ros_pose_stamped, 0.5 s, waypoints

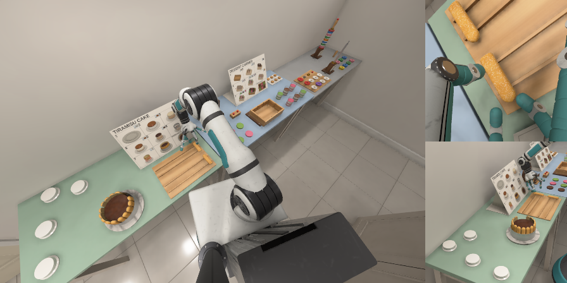R 552 118 67, -50 -17 -85, 80 27 -53, 56, tips 0 -36 147, 111 -36 131, 21 29 146, -21 29 147, -112 -37 130. Base. Camera 10 166 888, 51 -17 -84, -31 -95 0
pose: {position: {x: 0.5517, y: 0.1181, z: 0.0666}, orientation: {x: -0.560, y: -0.781, z: 0.224, w: 0.162}}
gripper: {position: 0.0556}
thumb: {thumb_x: 0.0000, thumb_y: -0.0358, thumb_z: 0.1468}
index: {index_x: 0.1114, index_y: -0.0360, index_z: 0.1306}
middle: {middle_x: 0.0211, middle_y: 0.0291, middle_z: 0.1464}
ring: {ring_x: -0.0210, ring_y: 0.0288, ring_z: 0.1465}
little: {little_x: -0.1123, little_y: -0.0366, little_z: 0.1297}
base: {forward: 0.0000, left: 0.0000, turn_left: 0.000}

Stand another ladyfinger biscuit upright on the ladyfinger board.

pose: {position: {x: 0.5398, y: 0.1142, z: 0.0436}, orientation: {x: -0.560, y: -0.781, z: 0.224, w: 0.162}}
gripper: {position: 0.0555}
thumb: {thumb_x: 0.0000, thumb_y: -0.0359, thumb_z: 0.1468}
index: {index_x: 0.1138, index_y: -0.0365, index_z: 0.1282}
middle: {middle_x: 0.0212, middle_y: 0.0285, middle_z: 0.1464}
ring: {ring_x: -0.0214, ring_y: 0.0286, ring_z: 0.1465}
little: {little_x: -0.1125, little_y: -0.0366, little_z: 0.1295}
